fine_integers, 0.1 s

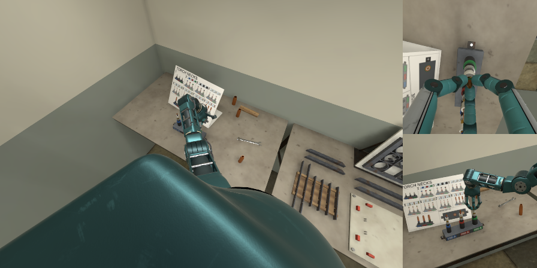R 394 452 155, 0 0 -100, -100 8 0, 9, tips 0 -13 153, 11 6 152, -11 6 153. Base. Camera 74 53 867, 34 40 -85, 76 -65 0
39391,45203,15475,-21337,23056,66,858,0,-1304,15252,1065,615,15247,-1077,622,15282,0,0,0

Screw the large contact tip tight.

39371,45199,15451,-21348,23059,72,1883,0,-2104,15252,1665,1015,15247,-1677,1022,15182,2,0,1
